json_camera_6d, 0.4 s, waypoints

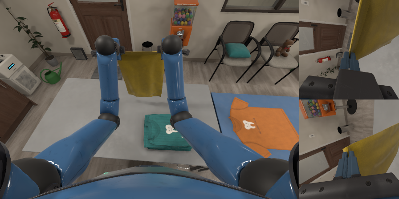R 81 -269 677, -2 -28 96, 1 96 28, 4. L -168 -264 673, -1 -27 96, 1 96 27, 4. Base. Head 0 56. Camera 1740, -1 -56 -83
{"right": {"position": [0.081, -0.269, 0.677], "rotation": [1.000, -0.009, 0.014, 0.005, 0.961, 0.277], "gripper": 0.004}, "left": {"position": [-0.168, -0.264, 0.673], "rotation": [1.000, -0.018, 0.009, 0.015, 0.962, 0.274], "gripper": 0.004}, "base": [0.000, 0.000, 0.000], "head": [0.000, 0.977]}

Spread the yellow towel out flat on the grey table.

{"right": {"position": [0.071, -0.270, 0.678], "rotation": [1.000, -0.020, 0.006, 0.017, 0.963, 0.268], "gripper": 0.000}, "left": {"position": [-0.179, -0.263, 0.676], "rotation": [1.000, -0.022, 0.004, 0.020, 0.963, 0.269], "gripper": 0.001}, "base": [0.010, 0.090, 0.201], "head": [-0.015, 0.988]}
